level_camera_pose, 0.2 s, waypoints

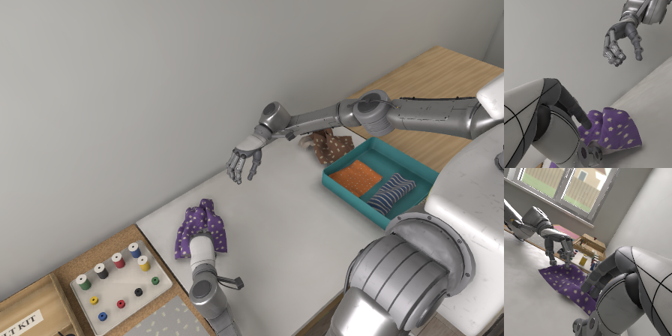R -70 881 854, -22 89 -40, -71 -42 -56, 39, tips 14 23 134, 25 78 136, 6 79 135, -11 80 132. L -187 949 651, -15 74 66, 17 67 -72, 17, tips 15 -28 134, 16 -74 136, 7 -47 80, -11 -44 72. Base. Camera 1783, -4 70 71, 100 5 0
R483720464478589460429458444039t500500500i500500500m500500500r500500500 L453737413485574566517567428017t500500500i500500500m500500500r500500500 B500500500

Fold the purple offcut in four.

R483720464478589460429458444040m500499500r500499500 L452737414486574565516567427017r500501500
